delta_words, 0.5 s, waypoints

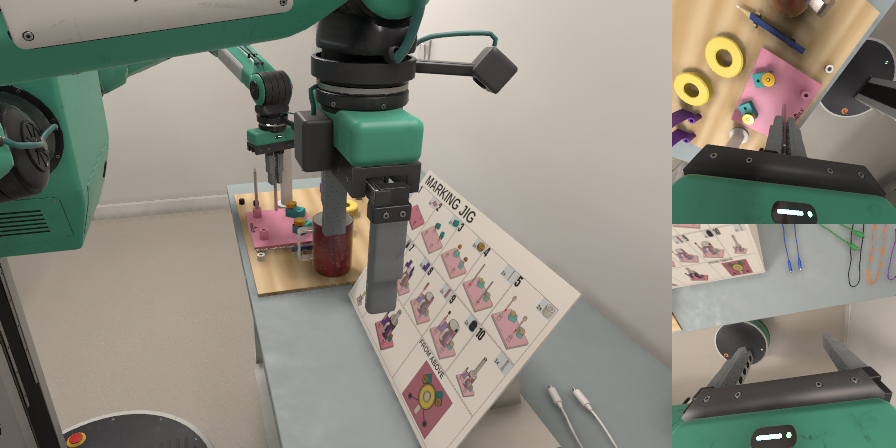R 19 195 341, 0 100 0, 27 0 -96, 110. L -135 418 1079, 0 100 0, -81 1 -58, 7. Base. Camera 579, 1 44 90, 100 -2 0

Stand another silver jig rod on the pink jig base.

R right 0 tipaway 0 L left 26 down 16 near 43 tipaway 0 close 7 B500499500
